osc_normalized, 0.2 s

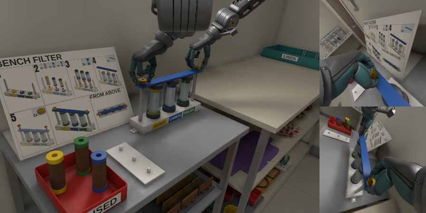R 261 -216 200, 0 -1 -100, 54 84 -1, 27, tips 15 24 124, 24 65 126, 7 67 125, -10 40 66. L 260 94 200, 0 -1 -100, -32 -95 1, 27, tips 15 -25 124, 24 -68 125, 6 -66 126, -10 -40 66. Base. Camera -324 630 487, 61 -66 -44, -70 -71 9

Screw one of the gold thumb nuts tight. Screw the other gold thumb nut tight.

[0.001, -0.002, 0.002, -0.005, -0.005, 0.002, 0.67, 0.002, 0.048, -0.017, -0.006, -0.033, -0.012, -0.006, -0.016, -0.012, 0.000, 0.000, 0.000, 0.003, 0.002, 0.000, 0.005, 0.004, 0.009, 0.55, 0.002, -0.022, 0.000, 0.000, 0.006, 0.000, 0.000, 0.000, 0.000, 0.000, 0.000, 0.000, 0.000, 0.000, 0.000]
